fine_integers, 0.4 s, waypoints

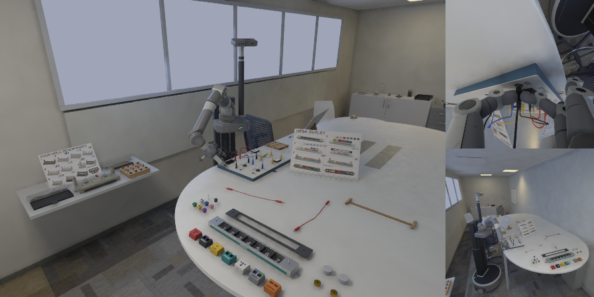R 590 -140 47, 1 68 -73, -100 2 1, 4, tips 0 -16 158, 30 101 174, 0 11 161, -30 94 176. Base. Camera 2302 -458 798, -92 17 -35, 19 98 -2
58996,-13979,4665,-17581,18037,7020,375,0,-1626,15839,3034,10130,17437,0,1079,16093,-3034,9424,17626,0,0,0

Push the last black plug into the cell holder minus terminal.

58950,-13981,4455,-17773,18152,7027,52,0,-1226,15639,3034,10330,17337,0,381,15793,-3034,9388,17667,3,0,8
